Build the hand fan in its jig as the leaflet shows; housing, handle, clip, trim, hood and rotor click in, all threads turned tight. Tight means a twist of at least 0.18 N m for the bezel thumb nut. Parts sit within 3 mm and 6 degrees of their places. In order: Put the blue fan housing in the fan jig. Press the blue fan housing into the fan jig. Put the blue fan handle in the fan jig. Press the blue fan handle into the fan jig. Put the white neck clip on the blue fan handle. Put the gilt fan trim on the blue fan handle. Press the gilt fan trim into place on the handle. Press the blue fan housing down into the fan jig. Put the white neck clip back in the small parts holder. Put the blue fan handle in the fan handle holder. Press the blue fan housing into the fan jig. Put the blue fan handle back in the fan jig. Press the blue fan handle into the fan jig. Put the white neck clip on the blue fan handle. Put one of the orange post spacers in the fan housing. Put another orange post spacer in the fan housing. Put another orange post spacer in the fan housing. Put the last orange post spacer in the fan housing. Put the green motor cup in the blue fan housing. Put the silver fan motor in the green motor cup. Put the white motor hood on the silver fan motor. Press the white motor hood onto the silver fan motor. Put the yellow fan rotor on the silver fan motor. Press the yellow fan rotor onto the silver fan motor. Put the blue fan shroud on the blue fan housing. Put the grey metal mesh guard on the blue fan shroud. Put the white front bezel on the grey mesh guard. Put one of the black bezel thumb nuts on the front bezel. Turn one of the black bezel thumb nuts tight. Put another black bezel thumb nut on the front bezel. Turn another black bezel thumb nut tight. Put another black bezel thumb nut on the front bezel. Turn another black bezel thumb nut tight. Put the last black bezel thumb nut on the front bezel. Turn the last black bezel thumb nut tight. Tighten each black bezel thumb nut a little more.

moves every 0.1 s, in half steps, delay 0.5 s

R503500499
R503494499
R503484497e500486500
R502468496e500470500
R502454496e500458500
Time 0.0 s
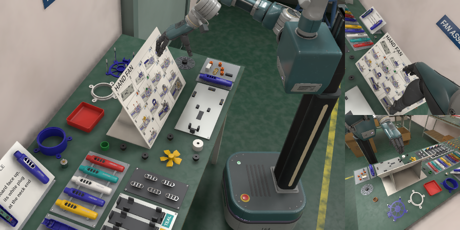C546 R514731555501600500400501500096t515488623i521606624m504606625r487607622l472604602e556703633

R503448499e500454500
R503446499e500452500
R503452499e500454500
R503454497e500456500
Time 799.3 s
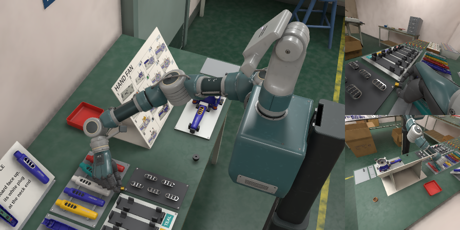C546 R466798450543586474487478403009t515530624i515564625m506544570r490540562l479539556e515726501

R501452498
R501468498m500501498r500501498
R502482496
hold
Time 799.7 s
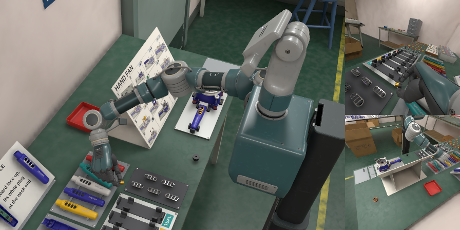C546 R467788450543586474487478403009t515530624i515564625m507544567r490541559l479540553e516720507

hold
hold
hold
hold
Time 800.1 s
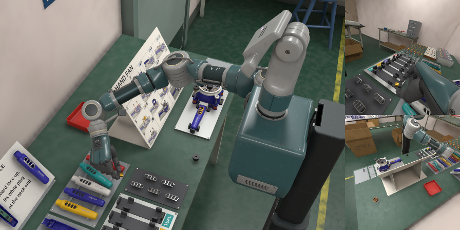C546 R466778450543586474487478403009t515530624i515564625m507544564r490542557l478541552e517714511

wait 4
R510492513507504503500
R518482529517510505500
R524472547525514508500
R528470553528516510500e542440561
R527468555529518512500e546434561
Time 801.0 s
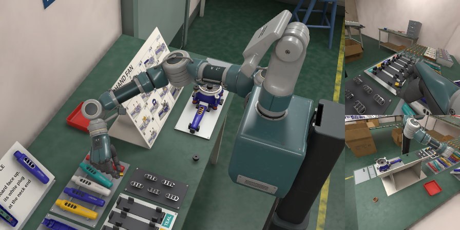C546 R466777450543586474487478403010t515530624i515564625m507545563r490542556l478541551e517714511

R526470552528516512500e544436551
R520476541522512509500e534458534
R514482530517510507500e524470521
R510490517512506503500
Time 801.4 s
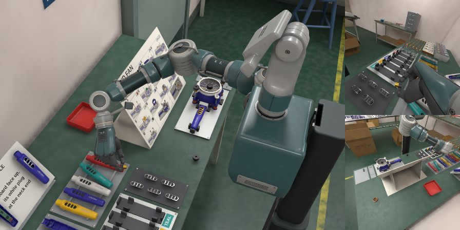C546 R470773457538591483480490403010t515530624i515564625m507545563r490542556l478541551e522709519

R508494512508504501500
hold
hold
hold
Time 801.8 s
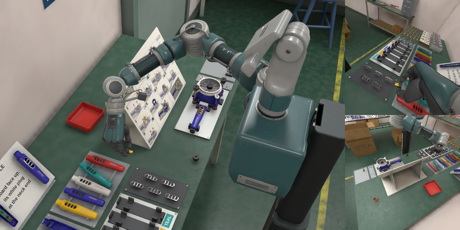C546 R474768468530595496470505405010t515530624i515564625m507545563r490542556l478541551e531696530

B499499500
B496494500
B489484500
B482473500
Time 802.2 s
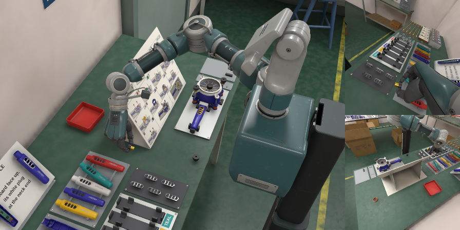C546 R475767470529596499467509406010t515530624i515564625m507545563r490542556l478541551e533693532

B475463500
B470455499
B467451499
B466451500
B468455500
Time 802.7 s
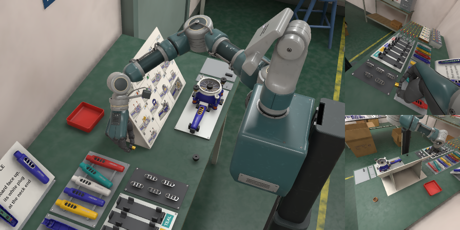C546 R477767471529596499468509406010t515530624i515564625m507545563r490542556l478541551e536693533

B472460500
B478468500
B485477500
B493489500
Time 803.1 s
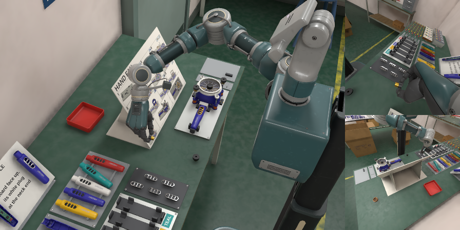C546 R495767484529596499467509406010t515530624i515564625m507545563r490542556l478541551e553693545

hold
hold
hold
hold
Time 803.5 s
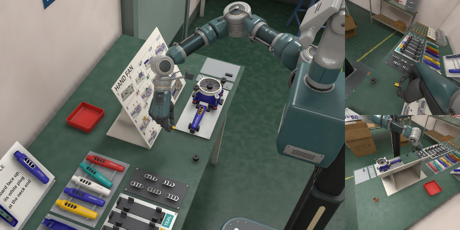C546 R513767496529596499467509406010t515530624i515564625m507545563r490542556l478541551e570693557

hold
hold
hold
hold
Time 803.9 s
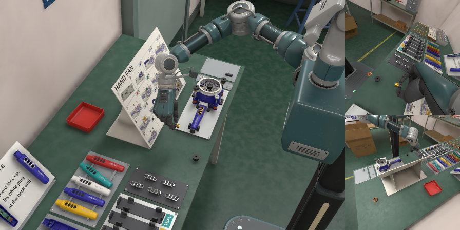C546 R515767497529596499467509406010t515530624i515564625m507545563r490542556l478541551e573693558

R509498515509506504500
R519498536518512510500
R526498552524516515500
R528500557528518516500
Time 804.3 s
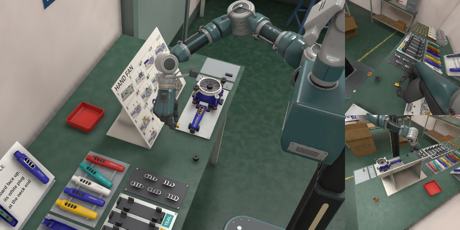C546 R515767498529596499467509406010t515530624i515564625m507545563r490542556l478541551e573693559

R528500557530520517500e548460525
R528500557530520517500e551462524
R527498559527518518500e555470523
R529500560526518520500e558480522
